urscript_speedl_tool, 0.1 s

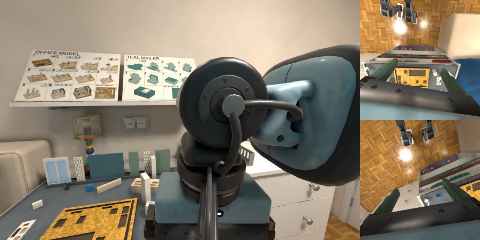R 31 214 130, 0 100 0, -100 0 0, 110. L -302 154 111, 0 100 0, -100 0 0, 110. Base. Head 0 10. Camera 447, 0 17 99, 100 0 0

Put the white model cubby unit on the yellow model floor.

speedl(in_tool([0.000, 0.000, 0.000, 0.00, 0.00, 0.00]), a=5) # right
rq_move(0) # right
speedl(in_tool([0.000, 0.000, 0.000, 0.00, 0.00, 0.00]), a=5) # left
rq_move(0) # left
set_base([0.089, 0.092, 0.09])
set_head([0.00, 0.00])
